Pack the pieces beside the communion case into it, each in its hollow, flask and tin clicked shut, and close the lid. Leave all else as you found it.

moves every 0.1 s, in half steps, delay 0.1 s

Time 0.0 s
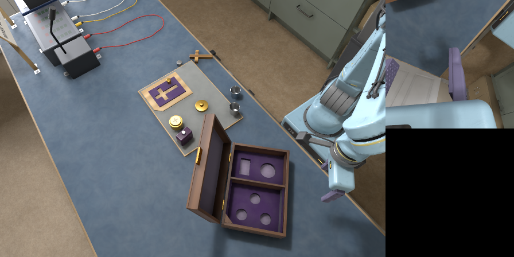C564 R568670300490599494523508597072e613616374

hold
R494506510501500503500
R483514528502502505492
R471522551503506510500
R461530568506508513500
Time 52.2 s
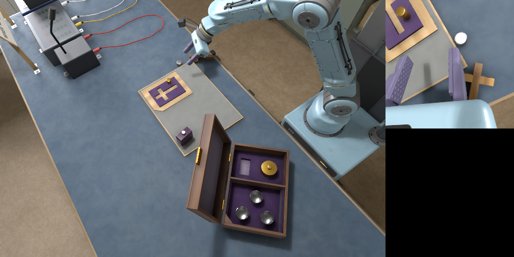C564 R474705434430571487481500598051e566631399

R490520520502504501500
R495508507502502501500
hold
hold
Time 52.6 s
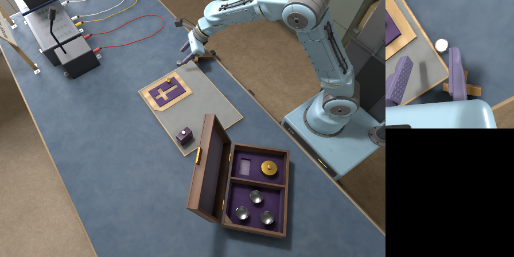C564 R472708438430570489484500599051e564633401

R498502499500500500483
R486514497
R472528494500502500500
R475534492
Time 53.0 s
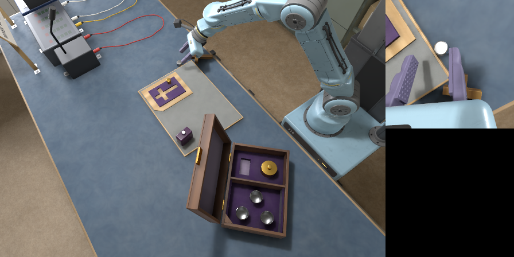C564 R469711438430570490485500599034e561635401

R485532494
R494524498
R499518497
hold
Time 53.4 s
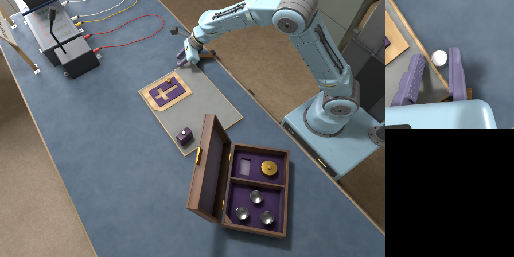C564 R467717437430570490485499599034e558637402

hold
hold
R500500500500500500480
hold
hold
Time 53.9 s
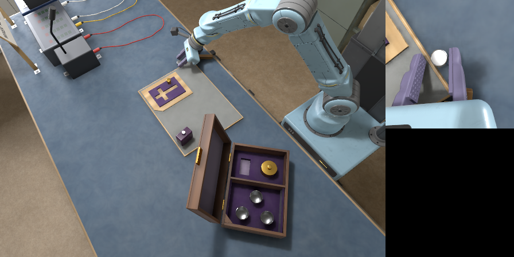C564 R467717437430570490485499599023e558637402

hold
hold
hold
R500500500500500500491
hold
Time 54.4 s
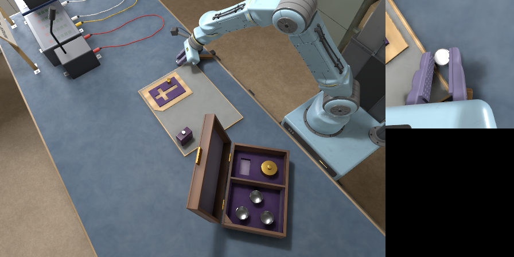C564 R467717437430570490485499599021e558637402

hold
hold
hold
R501480492
R504460478500498500500
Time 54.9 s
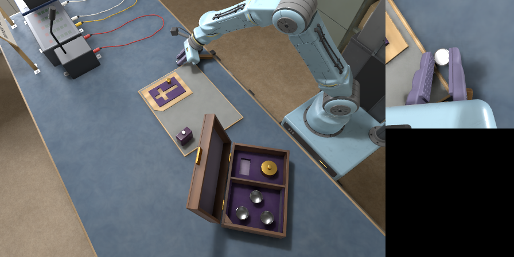C564 R467715436430570490485500599020e559636401

R508460445500496500500
R512472414500494500500
R512478397500492500500
R514482394501492498500
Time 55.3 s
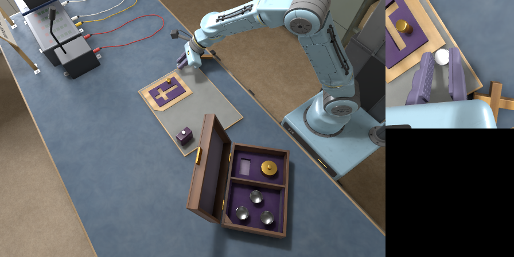C564 R469708420430570487481500598020e566630393

R514486392501492498500
R515484390500490500500
R516484393500490500500
R514486392500490500500
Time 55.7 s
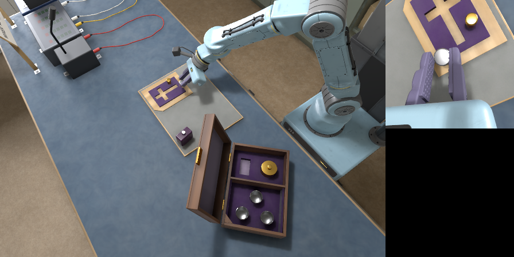C564 R472705396431570482474499597020e573626384

R514486392500490500500
R514486392500492500500
R514486392500492500500
R515486396501492498500
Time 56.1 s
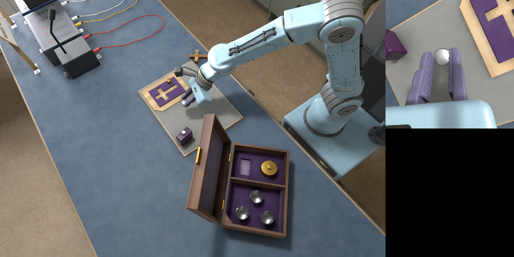C564 R475702372432570478468499595020e579623377

R513488406501492498500
R510488418500494500500
R509492437
R507494454500498500500
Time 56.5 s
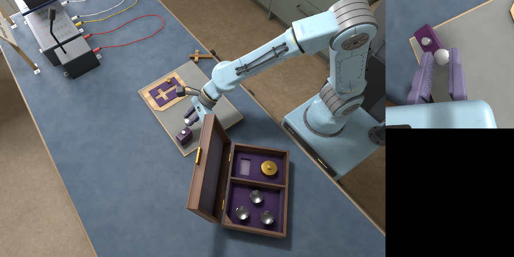C564 R477699354434570475464499593020e582623371

R503496475
hold
hold
hold
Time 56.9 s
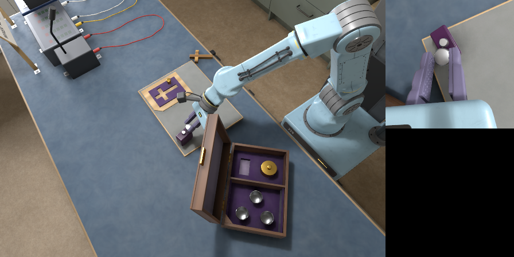C564 R478699351434570474463500593020e582623370

R486504492
R473506485
R473510485
R483510489
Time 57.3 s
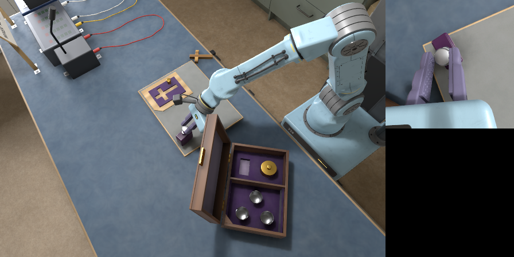C564 R474699349434571474463500593020e579624368

R491510495
R497512497
R500510500
R499510502
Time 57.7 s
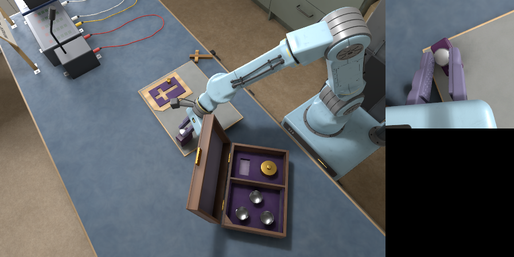C564 R473702348434571475463499593020e577625367

R499512502
R500514500
R500520500
R500524500
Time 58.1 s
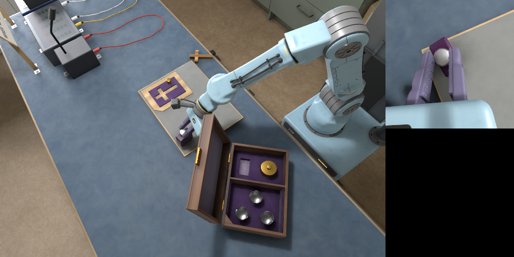C564 R473702348433570474464499593020e576625368

R500530500
R498534499
R498534499
hold
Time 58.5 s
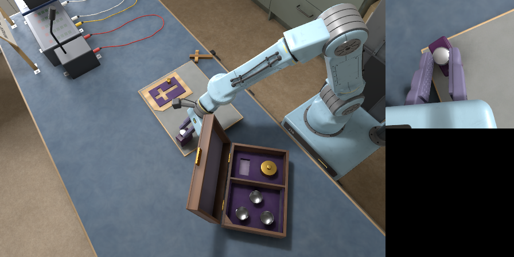C564 R473704349433569473464500593022e576625370

hold
hold
R492492510500498500500
R482472523500496500500
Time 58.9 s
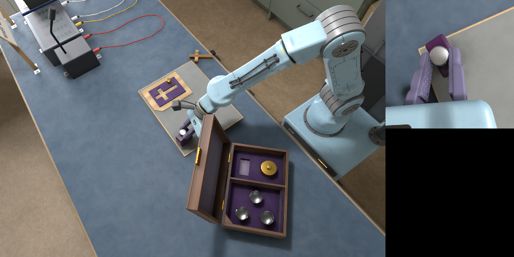C564 R472705349433570474463499593022e575626369

R463464550500494500500
R457472567500490500500
R483468571499486502500
R524454559499486502500
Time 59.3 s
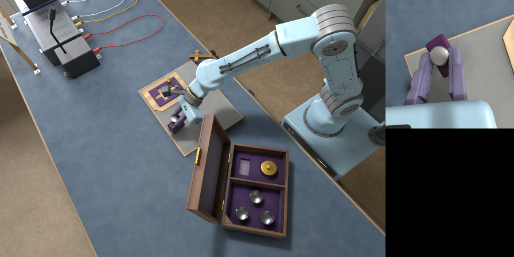C564 R466698362435570469456499590022e572626374

R563448531499484502500
R585456501500484500500
R598456486500484500500
R601456483500482500500
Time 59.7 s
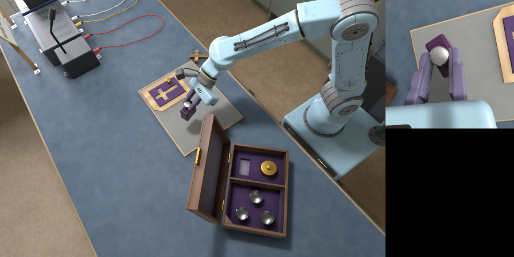C564 R483688365439569462446499584022e589620379

R603458482500482500500
R601462477501482498500
R598472463501482498500
R593482448500482500500
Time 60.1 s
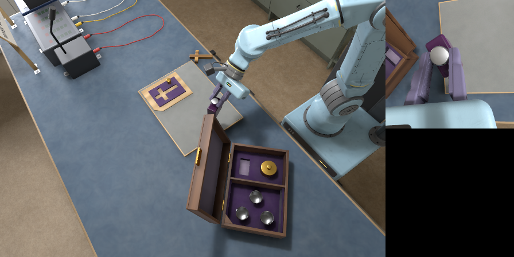C564 R505679359445569454435499576022e609616382

R581500429500482500500
R567516417501482498500
R551526408501484498500
R541528405500484500500
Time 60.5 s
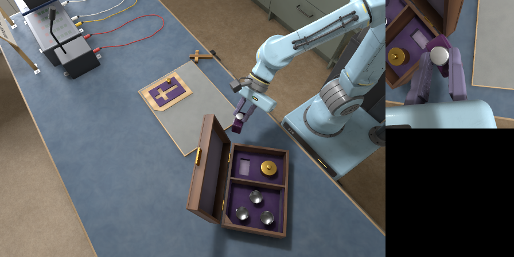C564 R519682342451570448426499567022e618616384

R528530399498484499500
R515530405498484499500
R500540427500486500500
R489550451500490500500
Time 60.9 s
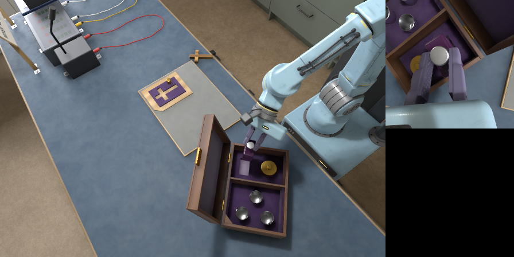C564 R523689322458570442419499558022e611616380

R490550475498494499500
R497540492497496501500
R500520500499498502500
hold
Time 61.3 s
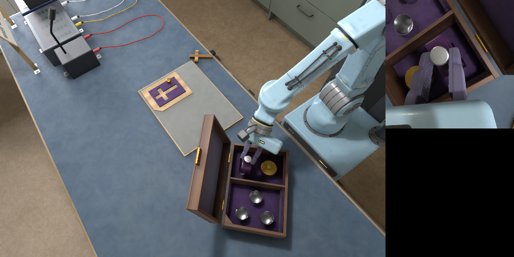C564 R521698319459569441417499556022e604617376

hold
R499500502
hold
hold
hold
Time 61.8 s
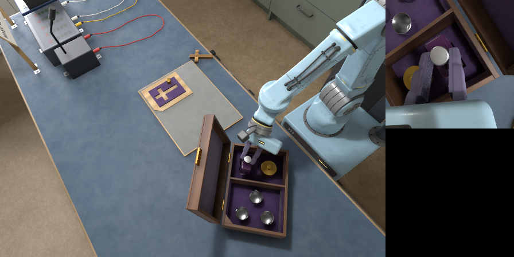C564 R522698319459570441417499556022e604617376

R500504500
R499508502
R499510504499498502500
R499510504
R499510502499500502500
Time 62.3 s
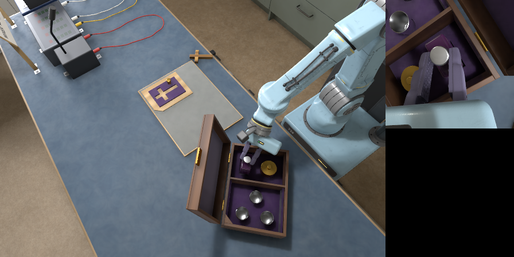C564 R521700319459569440416498555022e603617376

R500510500499500502500
R500510500
R500510500
R500510500
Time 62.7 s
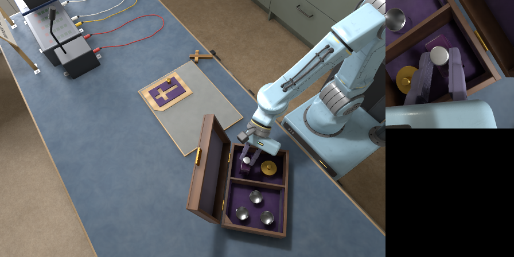C564 R521702319459569440416498555022e601617375

R498512499
R499516497
R500510500
hold
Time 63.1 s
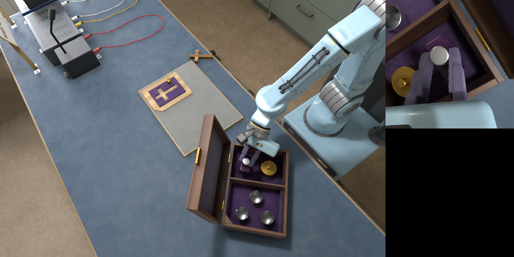C564 R521705319459569440416498555022e600618374

hold
R500500500
hold
R500500500500500500510
R500500500500500500505
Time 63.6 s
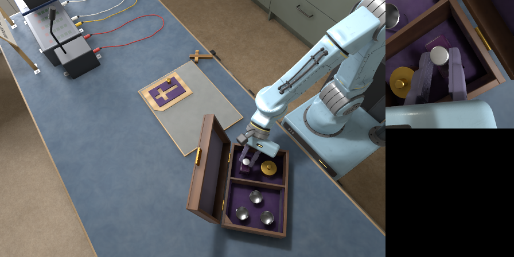C564 R521705319459569440416498555023e599618374

hold
hold
hold
R497498501
R497492503
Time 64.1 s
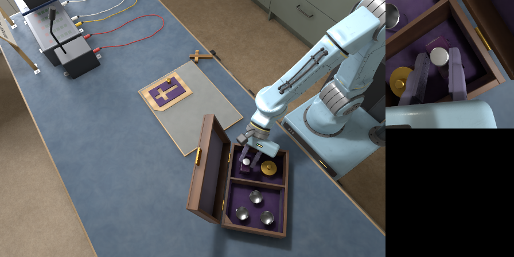C564 R521705319459569440416498555027e599618374

R498472510
R500454522500500500519
R499462553
R493482585
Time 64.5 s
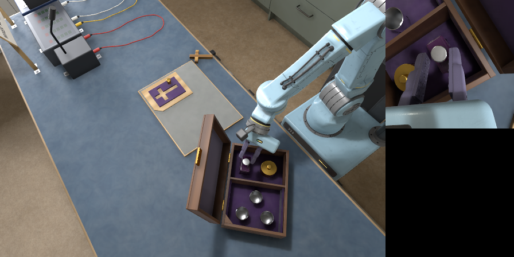C564 R521698323459569440416498555033e605617378

R479494599498498499500
R462498597
R449502592
R444500588
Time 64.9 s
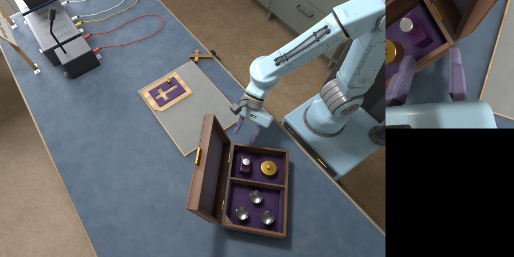C564 R515697344460568439416498554046e602617380

R439502586498500499500
R435502584497498501500
R435500584
R437500585
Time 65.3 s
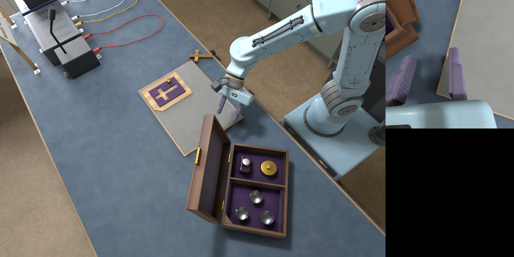C564 R502697364460568438415499553046e588620382

R436500582
R433500583498500499500
R431500578
R426500574497498501500
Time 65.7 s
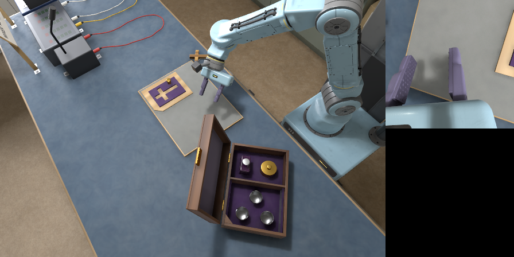C564 R488697382461568438415499553046e573626387

R419502569
R416502566
R417506560
R419512559
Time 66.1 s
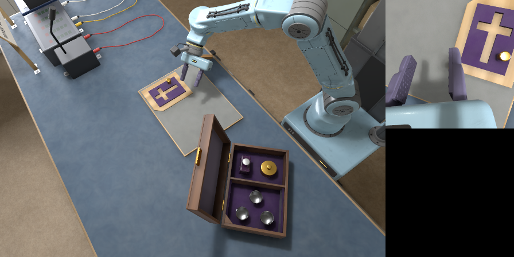C564 R470697397462567437414500552046e556637396

R430522554
R445530547497500501500
R462530537
R475526527
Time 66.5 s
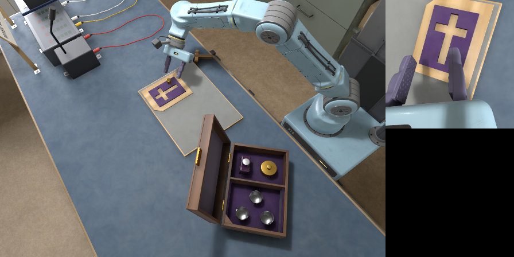C564 R456703408462567436414500551046e544650404

R489514513
hold
hold
hold
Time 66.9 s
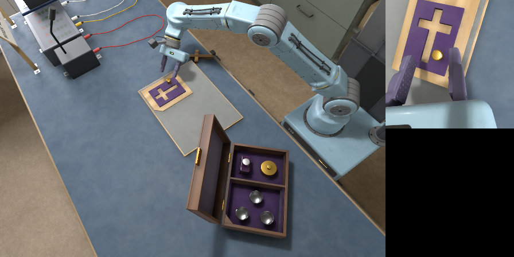C564 R454705411462567436414500551046e543652405

R504514489502500501495
R510526480502500501485
R510530480
R506528490500502500493e503496499
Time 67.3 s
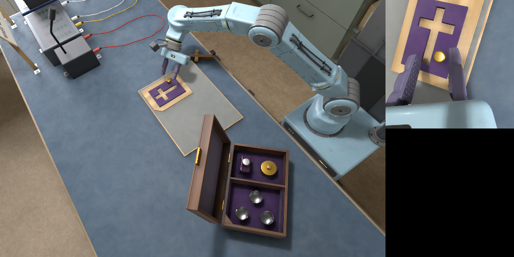C564 R455709408461567437414499551031e543651403

R504522495
R503512499
R501506498
hold
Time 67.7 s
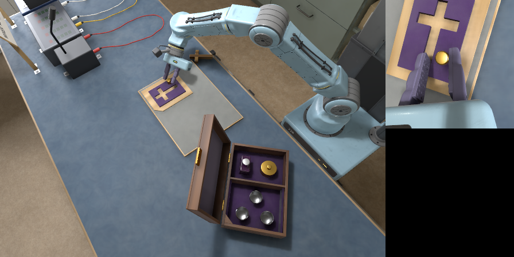C564 R456713407461567437415499552026e543651403

hold
R500500500500500500473
hold
hold
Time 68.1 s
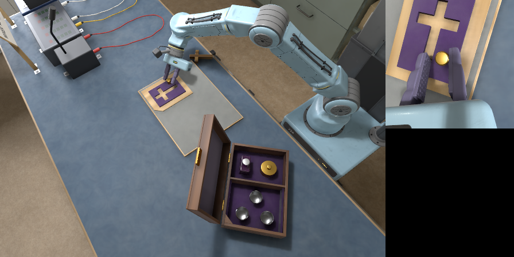C564 R456713407461567437415499552017e543651403

hold
hold
hold
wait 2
R508482497
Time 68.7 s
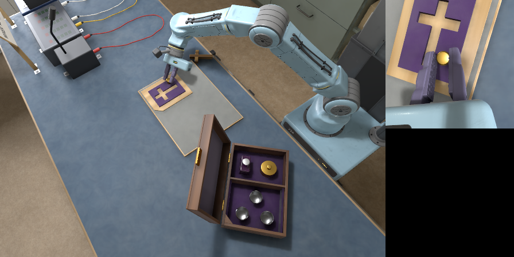C564 R456713407461567437415499552016e543651403

R522464493
R549452485502502501500
R571454478
R584450472501502498500
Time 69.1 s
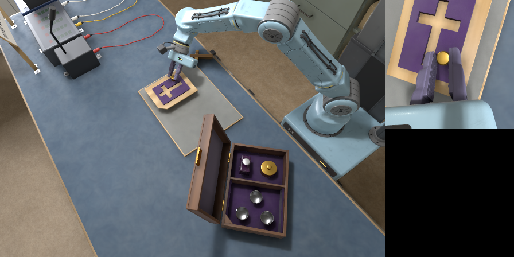C564 R466704404460567438415498553016e553640399

R586452473
R590452473501502498500
R590454473
R591454471501502498500
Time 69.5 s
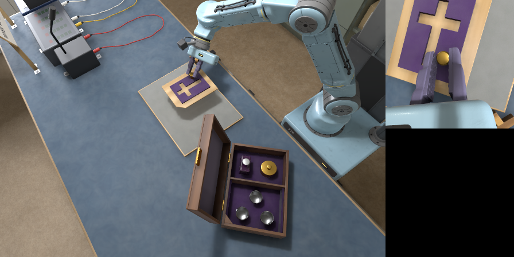C564 R485693398459568439417499555016e572627393

R589454470
R591454469
R591456469
R590462462500500500500
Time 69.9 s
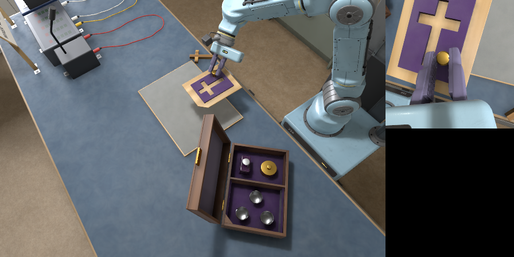C564 R505684391459568439417499556016e594619388

R589468458
R590476451
R586484443
R580492432501502498500
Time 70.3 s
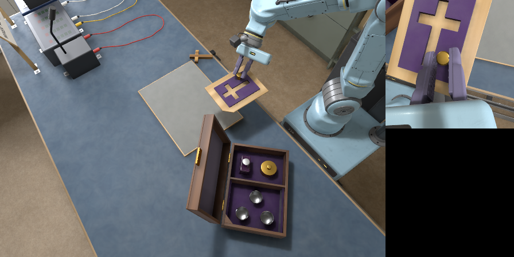C564 R524679381458568440417499556016e617616385

R571498422
R559504414498502499500
R546510409497502501500
R535514404494506504500
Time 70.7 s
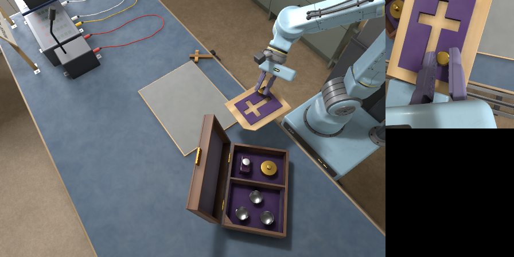C564 R537679362457567440418499558016e635617384

R523514402492510505500
R514512398489514506500
R508512398490516509500
R501512397490518509500e494498493
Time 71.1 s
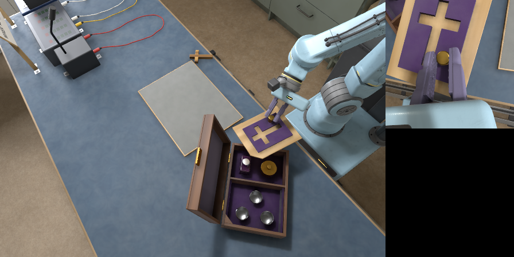C564 R541682339447561441425499566016e641618384

R494512399493520506500
R487512401497524503500
R485510402500526500500
R484510408501530498500
